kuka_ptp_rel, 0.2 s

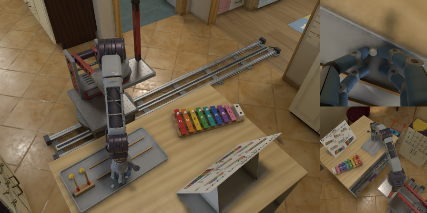R joints 26 49 78 0 53 34, 909 -300 21, 1 0 -100, 49 -87 1, 15, tips 19 -15 146, 18 15 147, -18 16 146, -18 -16 146. Torso joints 333. Base. Camera 1509 -539 1204, -54 39 -75, 56 83 2

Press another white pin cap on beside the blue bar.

GRIP(6.9)
SET_thumb({thumb_x 0.0, thumb_y 2.4, thumb_z 0.0})
SET_index({index_x 0.0, index_y -2.5, index_z 0.1})
SET_middle({middle_x 0.0, middle_y -2.0, middle_z 0.1})
SET_ring({ring_x 0.0, ring_y 1.5, ring_z 0.0})
